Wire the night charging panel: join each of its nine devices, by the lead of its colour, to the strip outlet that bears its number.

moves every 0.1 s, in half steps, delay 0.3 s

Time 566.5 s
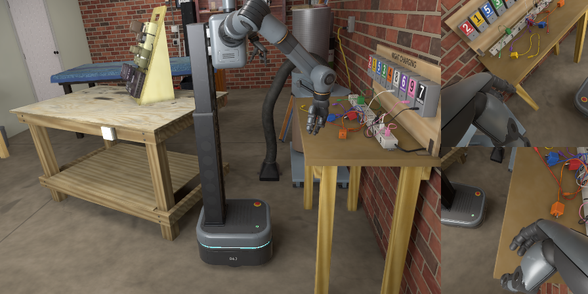C522 R586613555463586464551551569044t517517623i526577625m506577624r487540567e529500541 L563578791480598499413482545070t517513622i529396624m506456575r487460567e482559765

R570494553466540466500
R570494553466540466500
R571494550463540465500
R573494549463540465500
R571496550464540466500e607550570
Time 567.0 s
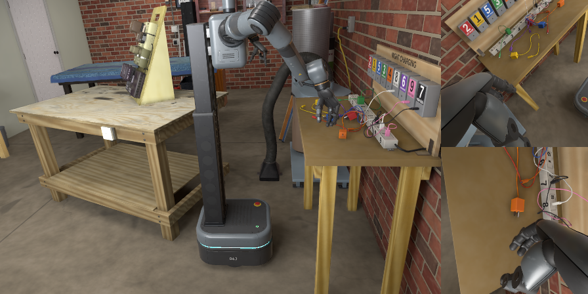C522 R607610570473581448588543522044t517517623i526577625m506577624r487540567e544507545 L563578791480598499413482545070t517513622i529396624m506456575r487460567e482559765

R564504549467536469500
R557512544471532472500
R542524537476526478500
R530532530481518485500
R519536520489512490500
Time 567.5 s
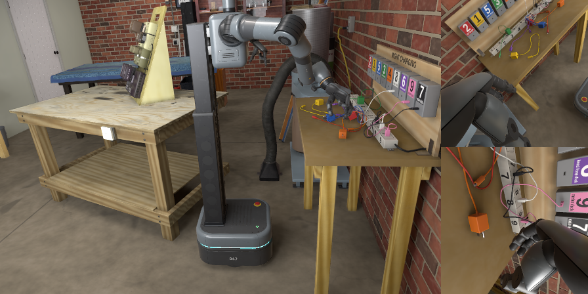C522 R624609582475571434597517482044t517517623i526577625m506577624r487540567e566518559 L563578791480598499413482545070t517513622i529396624m506456575r487460567e482558765

R510536511495506494500
R505526506498502496500
R502518504
R501508502
hold
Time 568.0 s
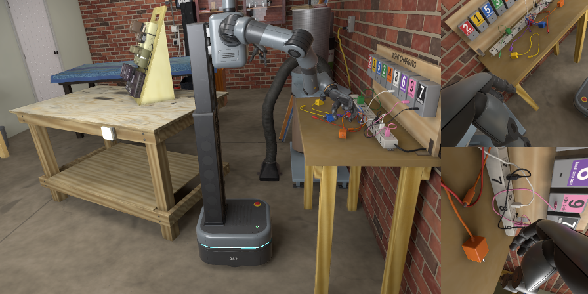C522 R631618590473565429593500464044t517517623i526577625m506577624r487540567e576532575 L563578792480598499413482545070t517513622i529396624m506456575r487460567e482558765

hold
R499508503 Le503510505
R502516508
R504526513
R508534516
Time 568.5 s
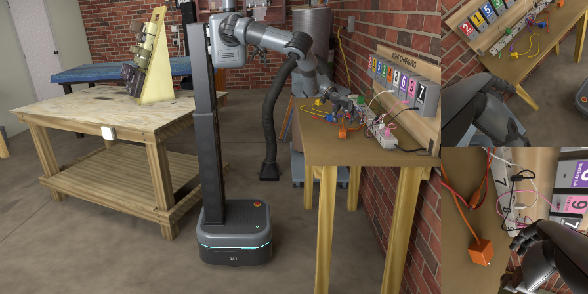C522 R632619590473565429593500464044t517517623i526577625m506577624r487540567e576533575 L563578792480598499413482545070t517513622i529396624m506456575r487460567e482558765

R504542513
R503540510
R502536504
R500530500
R500522500499500498500
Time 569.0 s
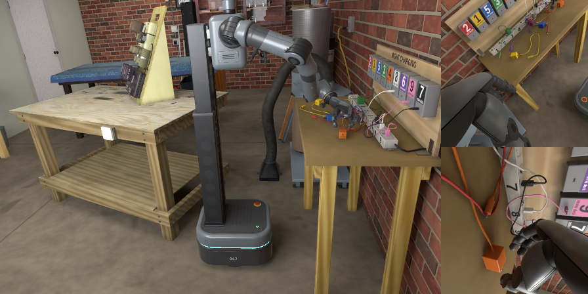C522 R633627593473565429593500464044t517517623i526577625m506577624r487540567e577540580 L563578791480598499413482545070t517513622i529396624m506456575r487460567e482560765

R498516501
R500506500500500500500
hold
hold
hold
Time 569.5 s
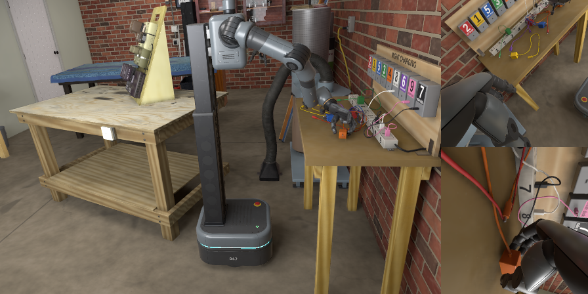C522 R633635594473565429593499464044t517517623i526577625m506577624r487540567e576545584 L563578791480598499413482545070t517513622i529396624m506456575r487460567e482560765

Rt500505500i500495500m500495500
hold
Rt500505500i500495500m500495500
Rt500504500i500495500m500495500
Rt500504500i500495500m500495500
Ri500495500m500495500
Rt500499500i499495500m500498500
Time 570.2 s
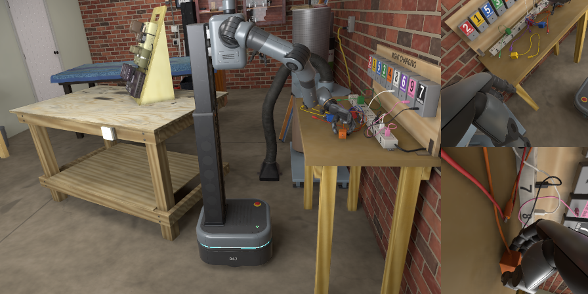C522 R633635594473565429593500464034t517522623i526572625m506572624r487540567e576545584 L563578791480598499413482545070t517513622i529396624m506456575r487460567e482560765

Rt500506499i500497499m500498499r500500499
Rt501514497i500495498m500495498r500500497
Rt502522495i499493498m500492497
Rt502519495i499492498r500500497
Rt502519495i499490498m500490497r500500497
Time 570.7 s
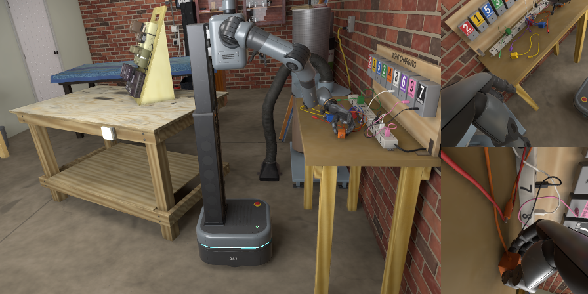C522 R633635594473565429593500464028t517523624i525567625m506568624r487540566e576545584 L563578791480598499413482545070t517513622i529396624m506456575r487460567e482560765

Ri499489497r500500497
Rr500500497
Rr500500497
hold
Rr500501497
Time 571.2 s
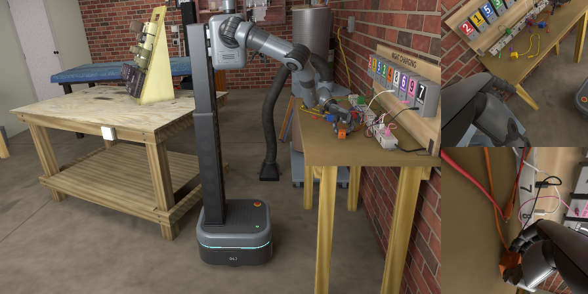C522 R633635594473565429593500464026t517525623i525568625m506568625r487540561e576545584 L563578791480598499413482545070t517513622i529396624m506456575r487460567e482560765

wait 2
R500498500t503527491i499486496m500486495r500502499
R500496500t503531489i499484495m500485494
R498490496t503532489i499483495m500484494
R497482493e504482489
R494474487t504532488
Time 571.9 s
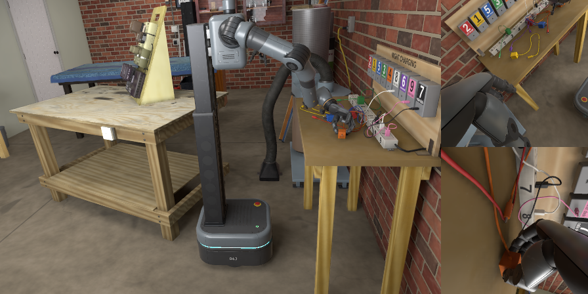C522 R633634594473565429593500464026t517525623i525568625m506568624r486542557e576545583 L563578791480598499413482545070t517513622i529396624m506456575r487460567e482560765

R489470481500502500500
R483464470
R479460461500502500500
R474458455500504500500
R473456453
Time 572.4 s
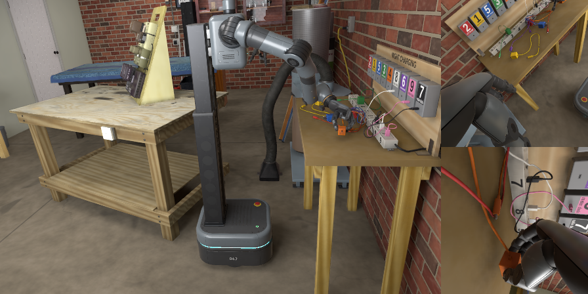C522 R631628591473565429593499464025t516526623i525567625m506568625r486543557e576540579 L563578792480598499413482545070t517513622i529396624m506456575r487460567e482560765

R473452453498504501500e479460457
R475450457e478454459
R475446461500504500500
R476438465500506500500
R477430471498506501500
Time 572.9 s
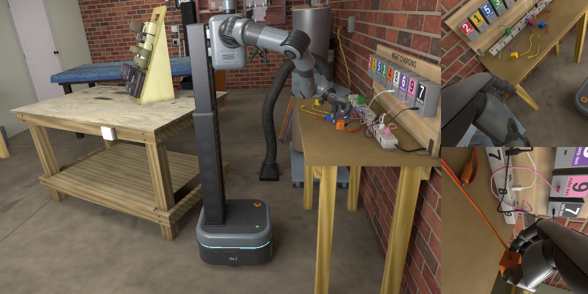C522 R624616578471565429592499461025t516526623i525567625m506568625r486543557e571531566 L563578791480598499413482545070t517513622i529396624m506456575r487460567e482560765

R478424477498506501500
R477420480497508499500e472452474
R480416481499508498500e469450477
R480416481500506500500e465456479
R478418482498506501500e463456478
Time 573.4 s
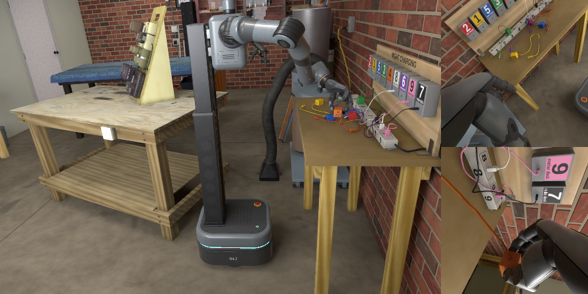C522 R617595570468565431590498457025t516526623i525567625m506568625r486543557e561516554 L563578791480598499413482545070t517513622i529396624m506456575r487460567e482560765

R479420484498508501500
R481424485
R485434487500506500500
R488448488
R492464493
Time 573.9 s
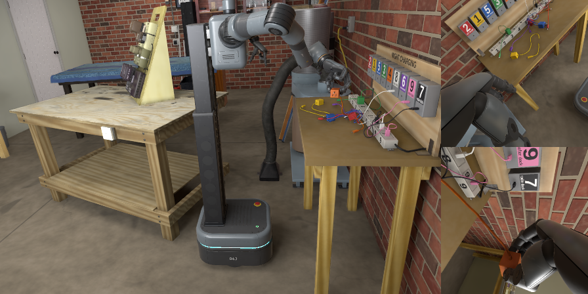C522 R612575566465564432588498452025t516526623i525567625m506568625r486543557e553506549 L563578791480598499413482545070t517513622i529396624m506456575r487460567e482560765

R495478494498502501500
hold
hold
hold
hold
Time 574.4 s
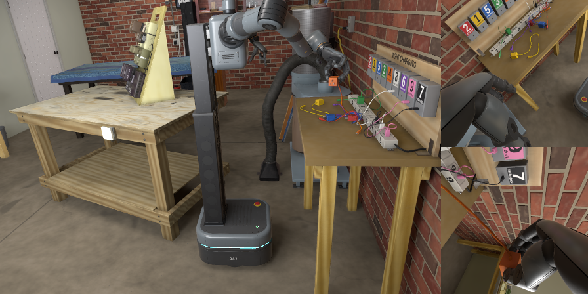C522 R609565563463564433586497450025t516526623i525567625m506568625r486543557e546501547 L563578791480598499413482545070t517513622i529396624m506456575r487460567e482560765

hold
hold
hold
hold
hold
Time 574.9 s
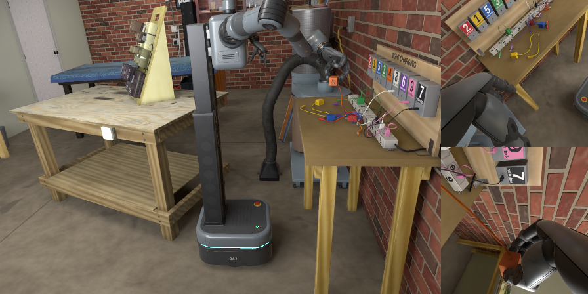C522 R609565563463564433586497450025t516526623i525567625m506568625r486543557e546501547 L563578791480598499413482545070t517513622i529396624m506456575r487460567e482560765

hold
hold
hold
hold
Rt505532488m500483493
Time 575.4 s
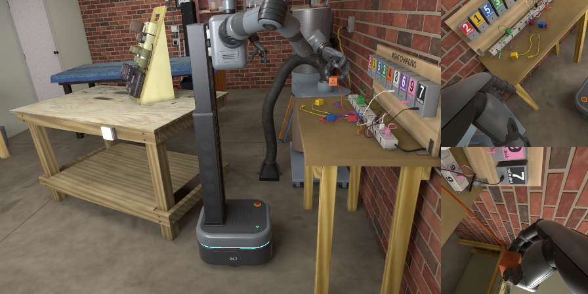C522 R609565563463564433586497450025t516526623i525567625m506568625r486543557e546501547 L563578791480598499413482545070t517513622i529396624m506456575r487460567e482560765

R499496498
R499492498
R499484494
R499476489
R498466487
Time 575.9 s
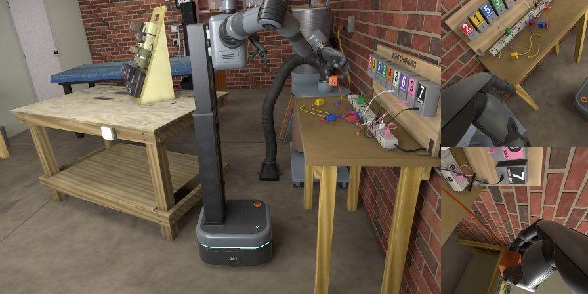C522 R609564563463564433586497450025t517526624i525568625m506567625r486543557e546501547 L563578791480598499413482545070t517513622i529396624m506456575r487460567e482560765

R498458483
R498452479
R498448479
R498448479
R498446479e472476498
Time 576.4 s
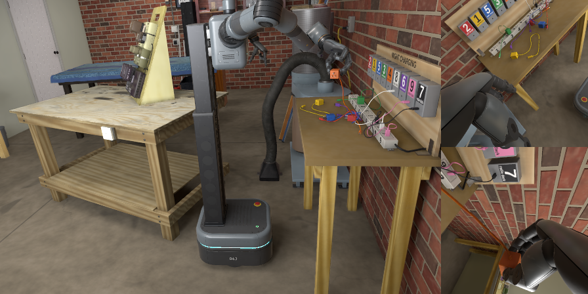C522 R609554559463564433586497450025t517526624i525568625m506567625r486543557e540498545 L563578791480598499413482545070t517513622i529396624m506456575r487460567e482560765

R498446479
R498446479
R498448479
R498446477
R498448479
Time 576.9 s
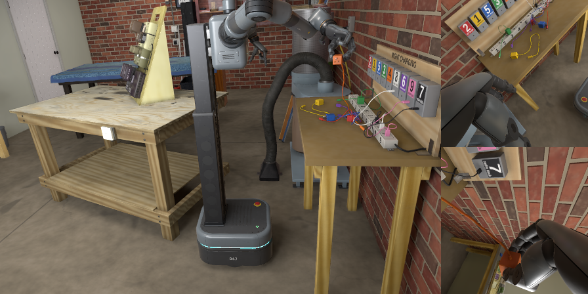C522 R609540553463564433586498450025t517526624i525568625m506567625r486543557e533493544 L563578791480598499413482545070t517513622i529396624m506456575r487460567e482560765

R498450479
R500456482
R499462485
R499472489
R499482494
